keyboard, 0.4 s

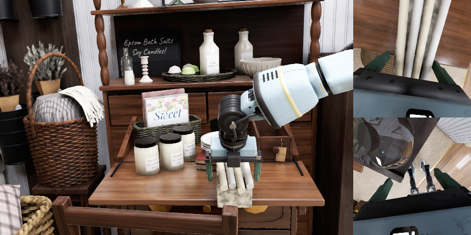R 705 127 1205, 0 100 0, 78 0 62, 110. L 128 401 902, 4 92 40, 99 0 -12, 110. Camera 470, -1 25 97, 100 6 0

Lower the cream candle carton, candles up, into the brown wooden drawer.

L> f1 w1 x40
